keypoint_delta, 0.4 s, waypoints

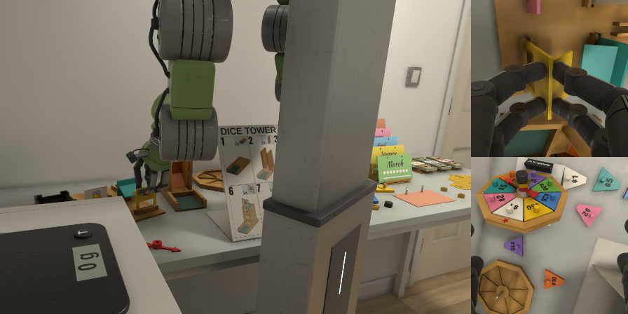R 294 146 1321, 13 94 31, 65 16 -74, 126, tips 18 -74 147, 18 74 147, -18 74 147, -18 -74 147. L -223 378 1017, -30 90 30, -64 -43 64, 1, tips 19 8 147, 18 -10 146, -18 -10 147, -18 8 146. Base. Camera 460, 2 26 96, 100 -6 0

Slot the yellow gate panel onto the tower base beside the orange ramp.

R500500500i500500500m500500500 L499478501505501498499497503t500491496i500511495m500511496r500491496
